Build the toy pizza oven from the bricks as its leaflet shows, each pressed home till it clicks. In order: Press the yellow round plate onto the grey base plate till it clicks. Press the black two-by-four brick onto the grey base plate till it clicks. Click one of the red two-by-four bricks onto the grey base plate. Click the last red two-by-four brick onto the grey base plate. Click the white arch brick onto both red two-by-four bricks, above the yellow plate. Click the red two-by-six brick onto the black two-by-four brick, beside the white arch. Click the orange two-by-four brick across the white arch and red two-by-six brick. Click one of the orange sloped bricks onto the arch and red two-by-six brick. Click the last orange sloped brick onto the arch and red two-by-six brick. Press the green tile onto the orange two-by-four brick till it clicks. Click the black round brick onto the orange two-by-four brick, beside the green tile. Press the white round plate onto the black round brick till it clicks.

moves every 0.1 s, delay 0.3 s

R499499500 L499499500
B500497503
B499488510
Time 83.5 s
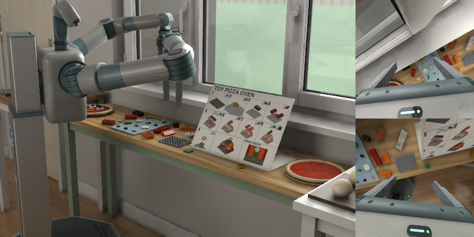C515 R494624756500600500539500408128e500568672 L484611886500600500539500408128e404557912

B497475520
B496462529
R500500495 B496452538
B496443545
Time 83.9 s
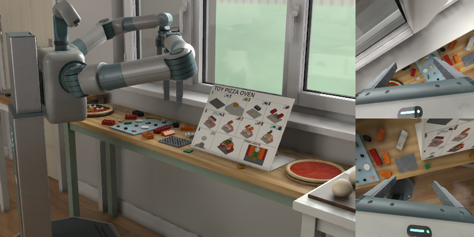C515 R495624757500600500540500408128e501568672 L482611886500600500540500409128e403557911

B495436551
B495432554
B496431555
B496432554
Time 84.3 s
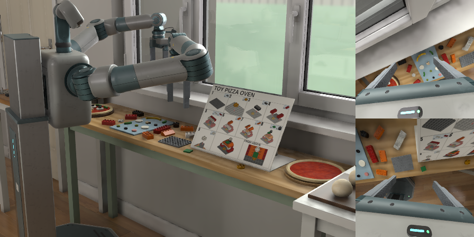C515 R501624751500600500550500414128e515568669 L475610878500600500550500414128e394557897

B496436551
B496442547
B496450540
B496460532
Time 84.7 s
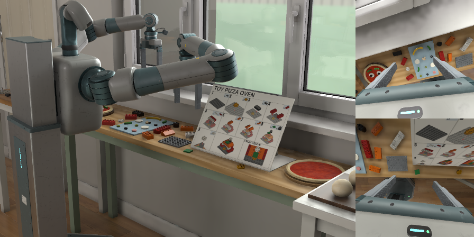C515 R511624746500600500563500422128e538568667 L465610868500600500563500422128e382557874

B497472523
B498485513
hold
hold
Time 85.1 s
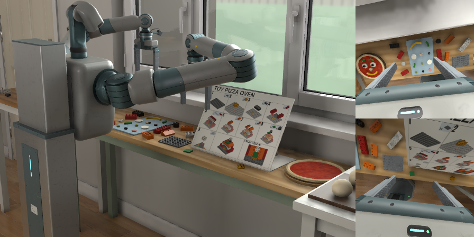C515 R519624743500600500571500430128e555568668 L460610859500600500571500430128e376557855

hold
hold
hold
R506505491500500500460
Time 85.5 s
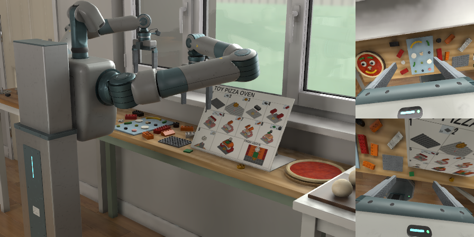C515 R519624744500600500572500431128e557568669 L458611859500600500572500431128e374557852

R514511482500500500460
R524520470500499500460
R532526460500499500460
R537529454500499500460
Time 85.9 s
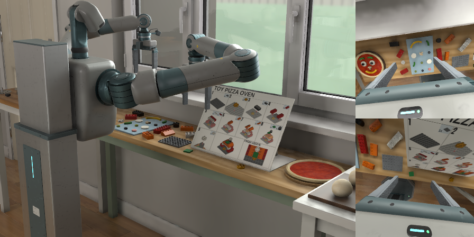C515 R520625743500600500572500431099e557568669 L458611859500600500572500431128e375557852

R539531452500499500490e494525438
R539531452e490521440
R538532453500499499500
R538532453500499499500
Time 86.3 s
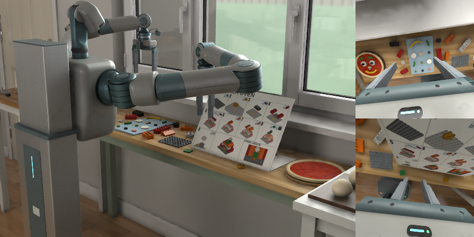C515 R530633731499600500573500431046e558576654 L458610859500600500572500431128e374557852

R538532452
R539532452500499499500
R538533453
R537535454500499499500
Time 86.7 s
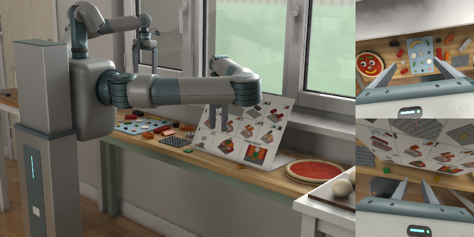C515 R542644716499600500574501432046e554583634 L458611859500600500572500431128e375557852

R535536457
R529535464
R521532474500499499500
R512522485
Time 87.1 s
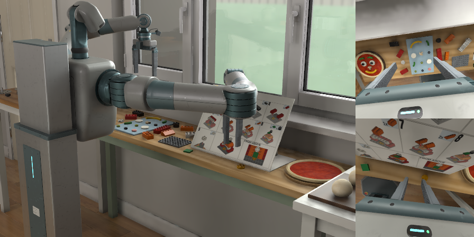C515 R555655701500600500574501433046e547589617 L458610859500600500572500431128e375557852

R505511493
hold
hold
hold
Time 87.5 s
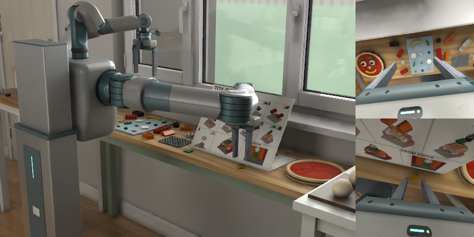C515 R562665692500600500575500434046e543591609 L459610859500600500572500431128e375557852

hold
hold
R498497501
hold
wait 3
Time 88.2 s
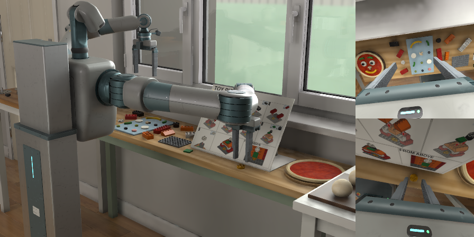C515 R562665692500600500575500434046e543592609 L459610859500600500572500431128e375557852

R498510501
R498521502
R498525502
R498521502
R499512501500500500500
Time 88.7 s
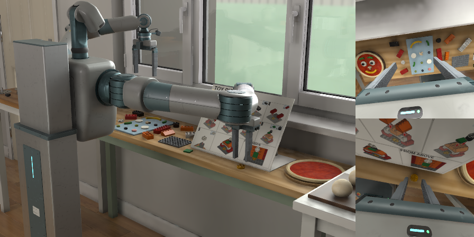C515 R562665692500600500575500434046e543592609 L458610859500600500572500431128e375557852

R499506500
R499502500
hold
hold
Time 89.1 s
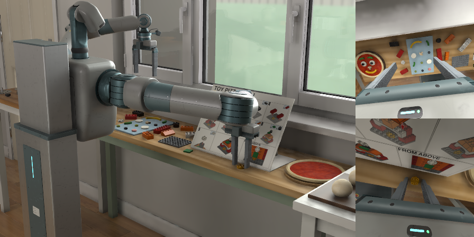C515 R561673693500600500575500434046e544593610 L459610859500600500572500431128e375557852

R499499500500500500473
hold
hold
hold
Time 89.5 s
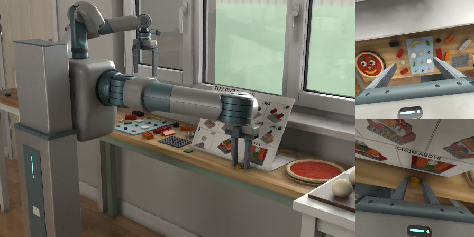C515 R561674693500600500575500434046e544593610 L458610859500600500572500431128e375557852

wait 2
R498486501 L498494500500507500460
R495474505 L498488501500516500460
R483468519e509491515 L497481504500527500461e504498499
R469472535 L496479508500535500500e505497499
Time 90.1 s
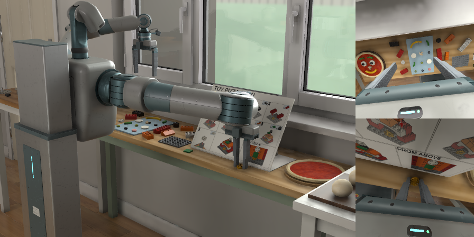C515 R561674693500600500575500434031e544593611 L458610859500600500572500431128e375557852

R456481548 L494487514500541500500e502501500
R451489555 L493499519500543500500e499507502
R449495557 L492512521500544500500e497513504
R448497557 L492518520500544500500
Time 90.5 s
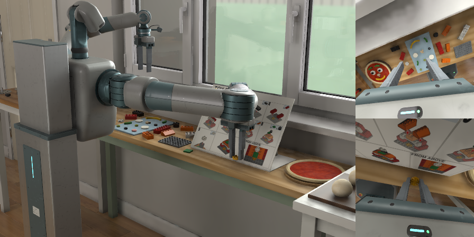C515 R556665700500600500575500434031e545591613 L458605860500600500549500413078e375556852

R448498557 L493522517500544499500
R448499557 L493523516501544499500
R448499557e514500580 L493524515501544499500
R449499558e510499582 L493525515501544500500
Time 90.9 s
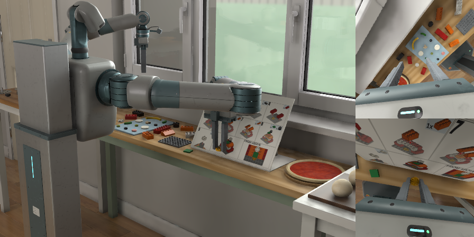C515 R540663718501600500575499434031e554590632 L456608867500600500502500400078e374559852

R449499558e505499584 L494525514500544500500
R449500557e500502584 L495525513500544500500
R449500557e494503584 L495525513500543500500
R449501557e489503583 L494525513500543500500
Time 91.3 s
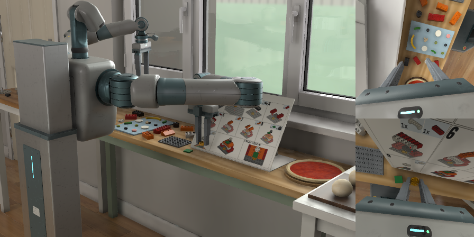C515 R524663737500600500575499434031e559590657 L454616872500600500455500411078e372565854

R449503557e484503583 L494525514501543500500
R450507555 L494525513500544499500
R458512546 L494525513501544499500
R468516534 L494525513500544500500e499514502
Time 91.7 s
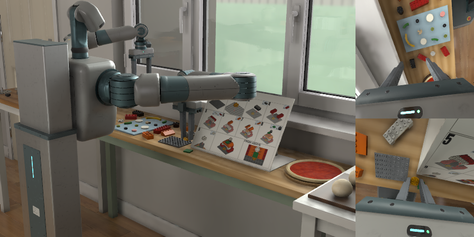C515 R508664755500600499575499434030e559590684 L453625876500600500419500442078e371570856

R481513520 L495525512501544500500e500513502
L495524512501544500500e502511502
L495525512501544500500
L494525512500544500500
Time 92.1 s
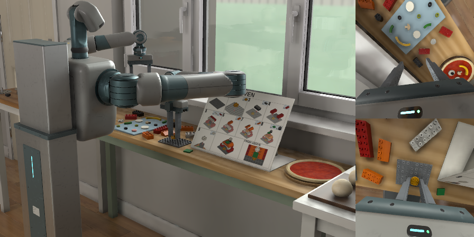C515 R495668770500600499575499434031e552592707 L451633881500600499401500487078e369576857

L494526512500544500500
L495525512500543500500
L495526512500537499500
L495525512500530499500
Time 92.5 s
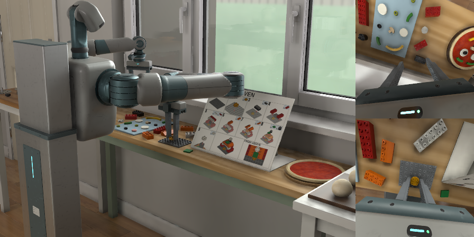C515 R494669772500600500575500434031e551594710 L449642885500600500406500535078e369580857

L495526511501519500500
L496525511501510500500e503509500
L496526510
L496526509
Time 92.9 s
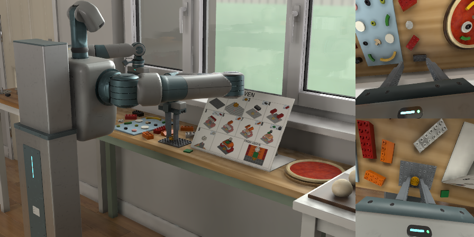C515 R494669772500600500575500434031e551594710 L447651889500600499428501569078e368585857

L497523507
L498519504
L499512502
hold
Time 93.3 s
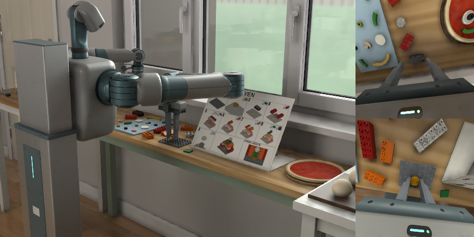C515 R494669772500600500575500434031e551594710 L446659893500600500432500573078e368588858

hold
hold
hold
hold
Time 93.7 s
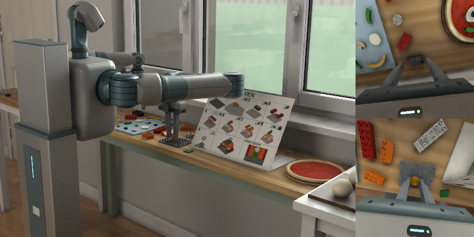C515 R494669772500600500575500434031e551594710 L446664894500600500432500573078e369590858

L500498498
R501500498 L499497498
hold
hold
L500498498
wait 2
R500490499
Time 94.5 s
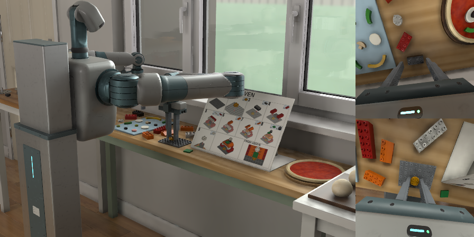C515 R494669771500600500575500434031e551594709 L446663894500600500432500573078e368590858

R500483498
R500482497500498500500
R500490495500495500500
R500504495500493500500
R500515496500493500500
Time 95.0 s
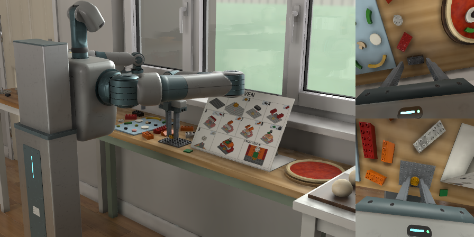C515 R494666771500600500575500434031e551593709 L446663894500600500432500573078e368590858

R500516497
hold
R500503498500499500500
hold
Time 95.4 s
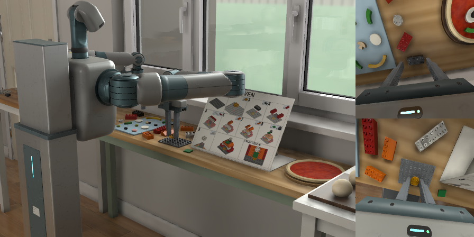C515 R494667770500600500579500439031e552593708 L446663894500600500432500573078e368590858

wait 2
R500502499
R500505500
R500506500
R500506499
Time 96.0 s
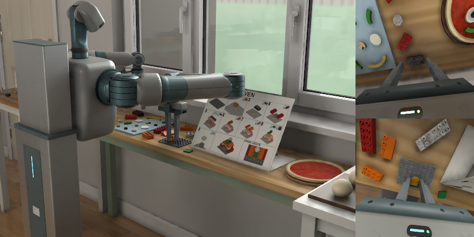C515 R494669770500600500580500440031e552594708 L446663894500600500432500573078e368590858

R500505499
R500505499
hold
hold
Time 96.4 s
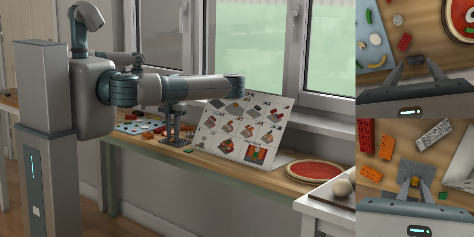C515 R494671770500600500580500440031e551595709 L446663894500600500432500573078e368590858

hold
R500504498500500500510
R500504498500500500508
R500503499
